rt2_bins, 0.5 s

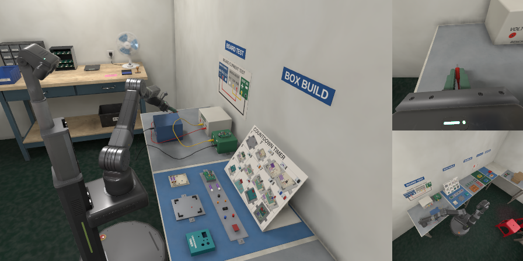R 647 511 903, 80 -15 -59, -18 -98 0, 10. Base. Camera -101 -1027 1715, 45 74 -50, 86 -52 1

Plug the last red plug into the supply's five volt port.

0 45 150 145 128 128 128 254 128 128 128
